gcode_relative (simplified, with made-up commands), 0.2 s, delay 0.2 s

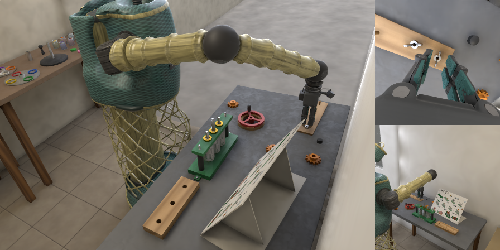R 810 122 62, 1 0 -100, 8 -100 0, 32. Base. Camera 982 -1028 862, -47 65 -59, 85 52 -10

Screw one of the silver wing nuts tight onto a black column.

G91 G1 X0.2 Y-0.3 Z-8.3
